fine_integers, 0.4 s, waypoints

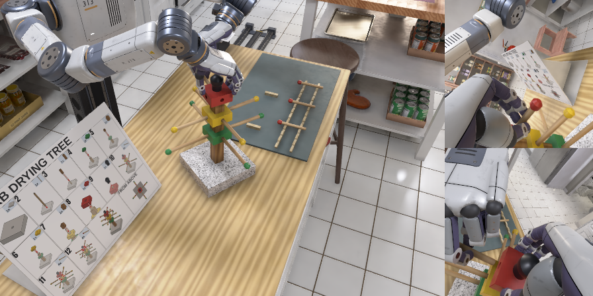R 667 -41 297, -11 5 -99, 40 92 0, 54, tips 15 13 124, 21 81 125, 5 82 126, -13 83 122, -28 77 109. L 592 -12 286, 31 -36 -88, 34 91 -26, 3, tips 15 -37 124, 24 -55 125, 6 -56 125, -10 -43 56, -22 -42 51. Base. Camera 1229 -622 882, -48 52 -70, 73 68 1
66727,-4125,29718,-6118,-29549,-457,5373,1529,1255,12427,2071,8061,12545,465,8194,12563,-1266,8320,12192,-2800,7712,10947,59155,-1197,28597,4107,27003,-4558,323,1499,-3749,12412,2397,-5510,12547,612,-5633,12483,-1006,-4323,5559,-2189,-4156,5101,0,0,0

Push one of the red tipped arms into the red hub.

66839,-4157,29523,-6164,-29536,-473,3929,1653,4851,11531,1994,6109,12242,421,7056,12333,-1267,7879,12074,-2793,7696,10948,59998,-1558,28473,4119,26702,-4602,0,1612,-5367,11810,2203,-4754,12220,518,-4806,12153,-1019,-4353,5535,-2150,-4155,5103,2,3,-1
